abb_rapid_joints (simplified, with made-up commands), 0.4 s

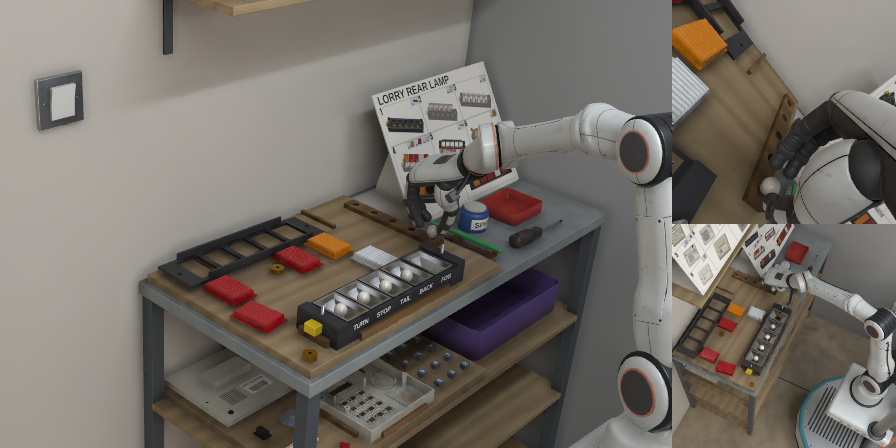R joints 17 14 103 1 20 -38, 708 -196 69, 13 -30 -95, 99 9 10, 27, tips 21 42 176, 33 90 178, 9 91 178, -14 57 93, -30 56 84. Torso joints 384. Camera -462 1258 969, 63 -63 -45, -68 -73 7
MoveAbsJ [17.4,13.8,102.9,1.2,20.0,-37.8], v10, fine, tool0;
g_MoveTo 27.0;
Set_thumb [21.4,42.4,176.4];
Set_index [33.3,90.3,178.2];
Set_middle [9.3,91.2,178.4];
Set_ring [-13.8,56.7,93.5];
Set_little [-30.1,55.6,84.5];
Set_torso [383.6];

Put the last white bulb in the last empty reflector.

MoveAbsJ [17.3,14.5,103.7,0.6,18.1,-35.9], v40, fine, tool0;
g_MoveTo 27.1;
Set_thumb [21.3,42.3,176.4];
Set_index [33.3,90.2,178.2];
Set_middle [9.2,90.5,178.3];
Set_ring [-13.8,56.5,93.5];
Set_little [-29.8,55.6,84.7];
